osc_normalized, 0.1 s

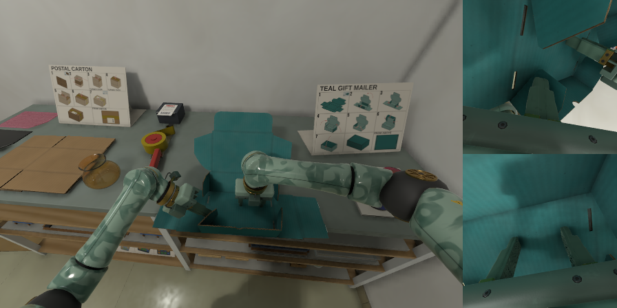R 468 -32 856, 12 1 -99, 3 -100 0, 60. L 404 106 883, 1 -74 -67, 3 -67 74, 0. Base. Head 5 43. Camera 143 8 1389, 72 6 -69, 9 -100 0

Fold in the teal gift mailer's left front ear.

[0.000, 0.000, 0.000, 0.000, 0.000, 0.000, -0.09, -0.053, -0.057, -0.023, -0.005, 0.012, -0.001, 1.00, 0.000, 0.000, 0.000, 0.000, 0.000]
